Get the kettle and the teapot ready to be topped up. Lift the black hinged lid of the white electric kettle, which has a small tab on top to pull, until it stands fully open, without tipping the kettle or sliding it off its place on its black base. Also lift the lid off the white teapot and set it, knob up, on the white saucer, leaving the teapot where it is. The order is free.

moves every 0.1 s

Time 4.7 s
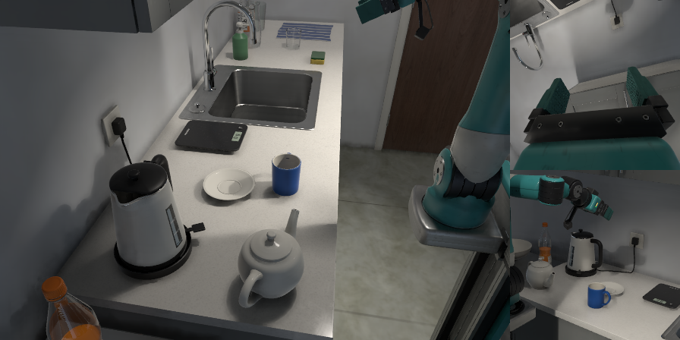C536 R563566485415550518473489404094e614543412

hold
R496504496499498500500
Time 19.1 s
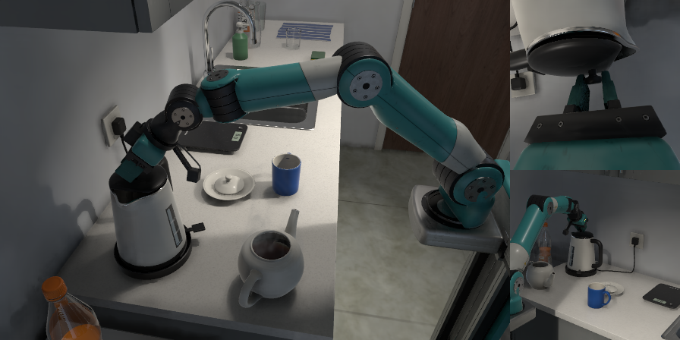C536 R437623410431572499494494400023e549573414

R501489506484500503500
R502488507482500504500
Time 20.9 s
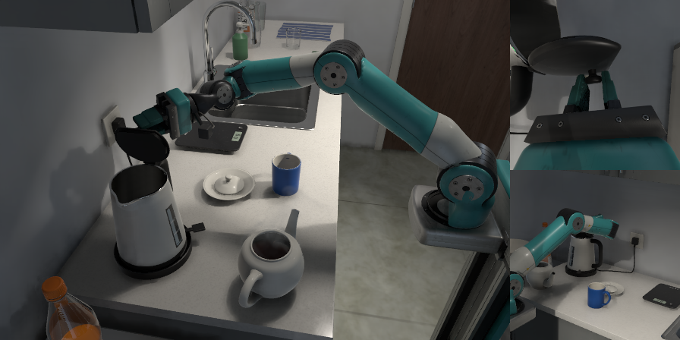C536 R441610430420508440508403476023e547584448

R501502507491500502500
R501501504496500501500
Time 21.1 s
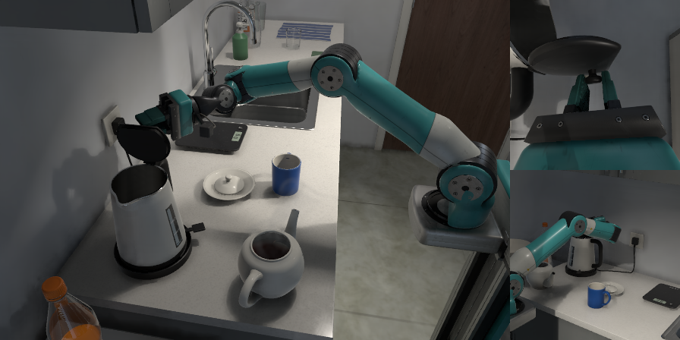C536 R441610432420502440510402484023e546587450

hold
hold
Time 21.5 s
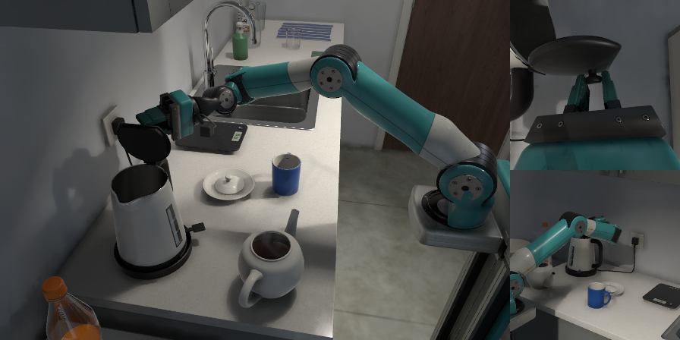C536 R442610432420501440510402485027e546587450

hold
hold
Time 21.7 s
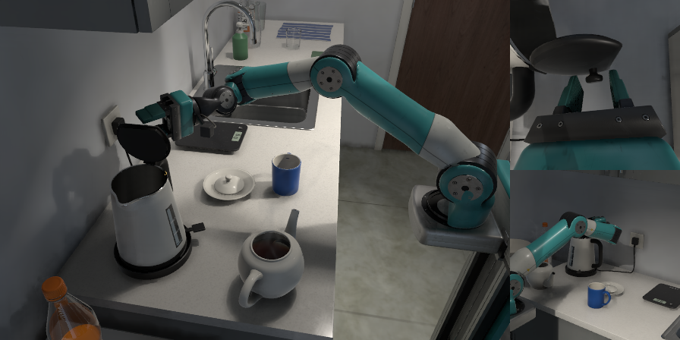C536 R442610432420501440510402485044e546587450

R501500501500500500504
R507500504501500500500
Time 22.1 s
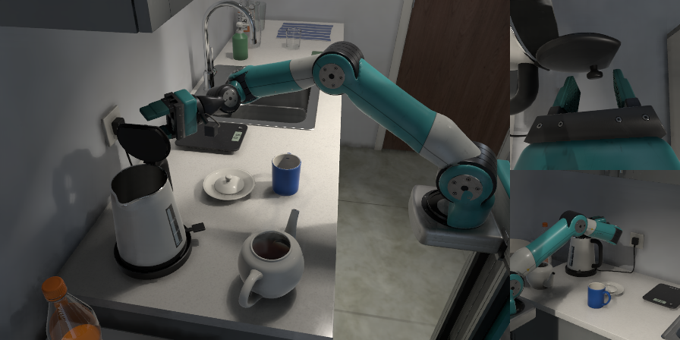C536 R445610434420502440510402483055e548585451

R535501517510500498507
R540501516513500497500
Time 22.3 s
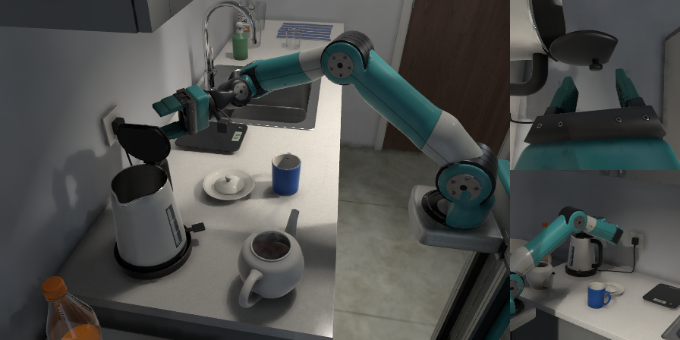C536 R452610438420508441509403476062e553579453

R542502513515500497505
R543501510516499497500
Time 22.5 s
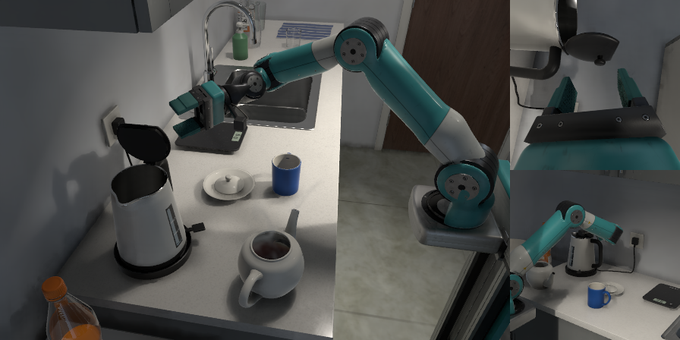C536 R461611441420516442507406466067e560572453

R540502508514499497503
R532501505509500498500
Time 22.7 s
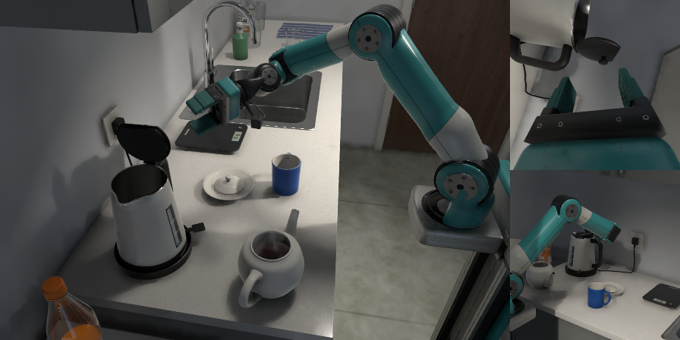C536 R470611442421523444505410456070e567566452

R522501502505500498500
R511501501
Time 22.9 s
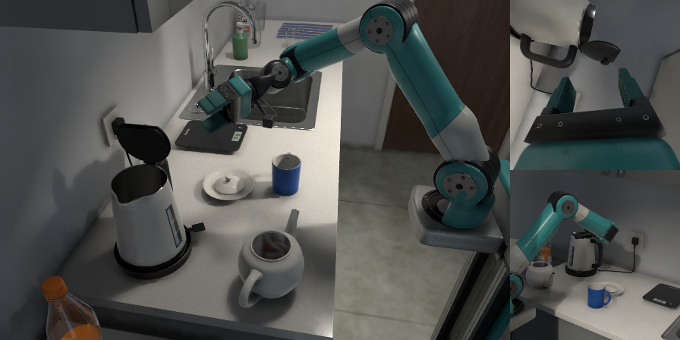C536 R475611443421526445504412453070e570563451

hold
R500500500501500500500
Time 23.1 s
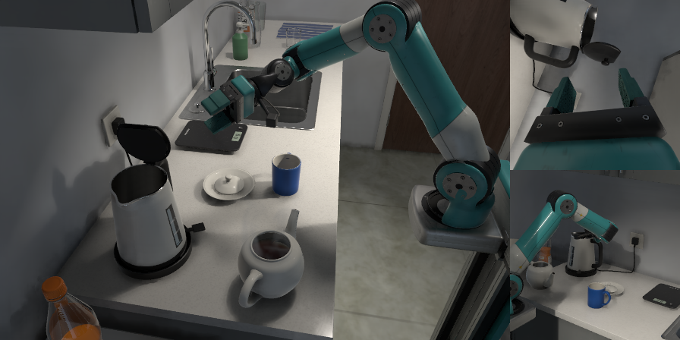C536 R476611443421527445503412452070e571562451

hold
hold
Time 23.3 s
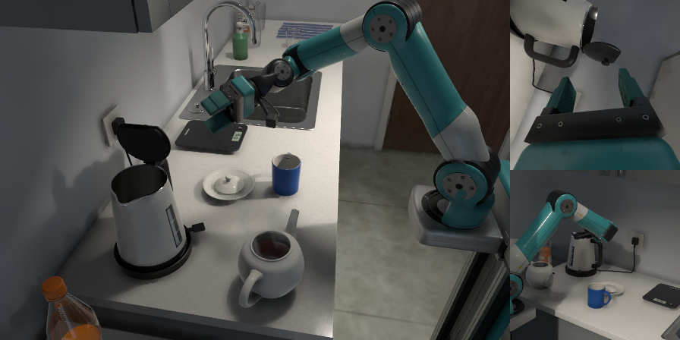C536 R476611443421527445504413451070e571562450

hold
R500500500
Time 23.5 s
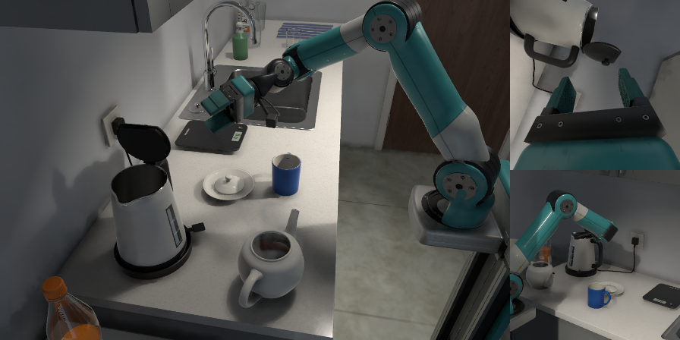C536 R476611443421527445504413451070e571562450

hold
hold
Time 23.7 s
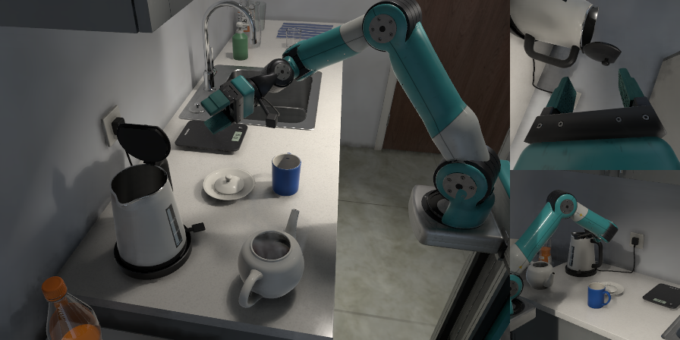C536 R476612443421527445504413451070e571562450

hold
hold
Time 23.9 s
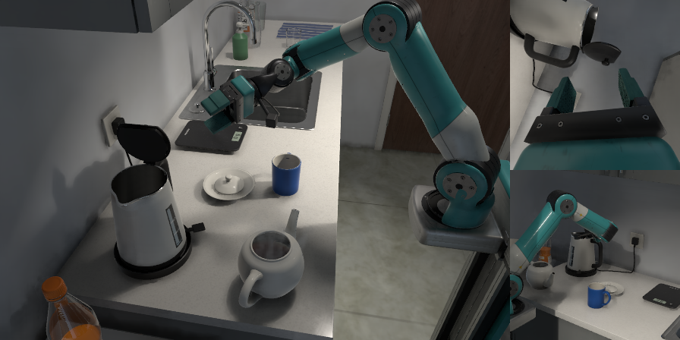C536 R476612443421527445504413451070e571562450

done
